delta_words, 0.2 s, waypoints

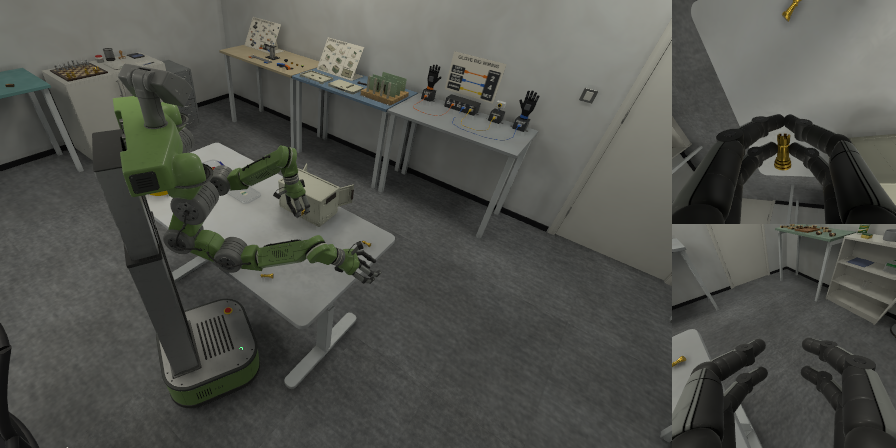R 193 970 909, 82 54 19, 23 0 -97, 40, tips 18 -28 147, 18 28 146, -18 28 147, -18 -28 146. L -89 949 1193, 21 97 -7, -59 19 78, 0, tips 18 6 146, 18 -7 146, -18 -14 146, -18 14 146. Base. Camera 1202, 4 64 77, 100 -6 0

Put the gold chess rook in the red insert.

R up 1 tipaway 0 L right 10 away 150 tipaway 1 ccw 40 tipright 7t500498499i500504498m500504498r500495498
